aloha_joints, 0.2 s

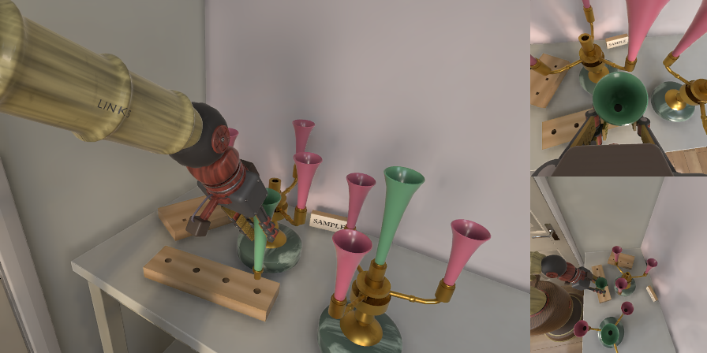R joints 2 -28 30 117 -7 27 7, 510 -30 182, 55 -8 -83, -7 -100 4, 30. Torso joints 33. Base. Camera 40 -288 579, 77 43 -47, 51 -86 7
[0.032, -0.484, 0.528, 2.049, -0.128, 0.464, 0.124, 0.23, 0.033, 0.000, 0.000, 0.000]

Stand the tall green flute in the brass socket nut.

[-0.025, -0.451, 0.477, 1.968, -0.147, 0.568, 0.165, 0.19, 0.033, 0.000, 0.000, 0.000]
